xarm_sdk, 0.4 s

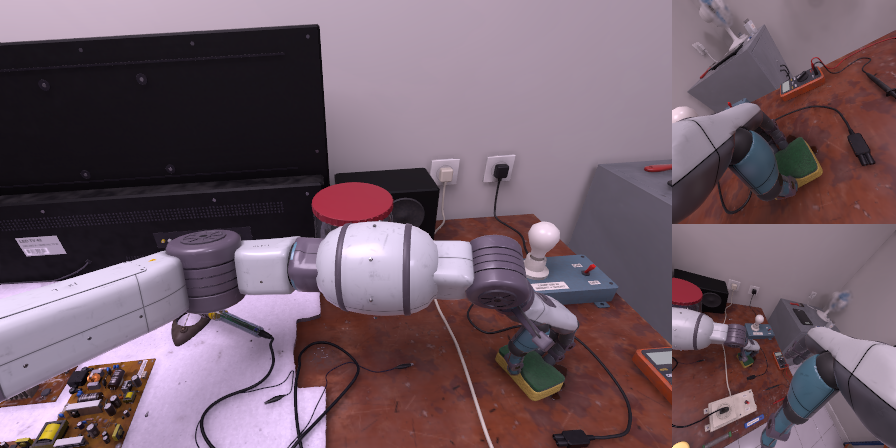R 602 -285 1223, 0 0 -100, 100 0 0, 119, tips 21 -14 152, 30 130 154, 6 130 155. L 897 -178 784, 0 0 -100, -88 48 0, 49, tips 21 -21 154, 30 -90 155, 6 -90 154. Camera 378 -207 1340, 61 59 -53, 67 -74 -5
right.set_servo_cartesian([602.1, -285.0, 1223.0, 179.9, 0.1, 90.0])
right.set_gripper_position(850)
right.move_thumb(21.3, -13.5, 151.9)
right.move_index(30.0, 129.5, 153.6)
right.move_middle(5.7, 130.2, 154.5)
left.set_servo_cartesian([896.7, -177.7, 784.0, 179.9, -0.3, -118.9])
left.set_gripper_position(347)
left.move_thumb(20.7, -20.9, 153.6)
left.move_index(29.7, -89.6, 154.7)
left.move_middle(6.0, -90.1, 154.2)

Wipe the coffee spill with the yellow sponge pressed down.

right.set_servo_cartesian([602.9, -285.6, 1222.4, 180.0, 0.0, 90.1])
left.set_servo_cartesian([942.7, -210.3, 781.8, 180.1, -0.2, -118.9])
left.set_gripper_position(236)
left.move_thumb(21.0, -24.9, 153.4)
left.move_index(29.7, -88.3, 154.6)
left.move_middle(6.0, -89.3, 154.1)
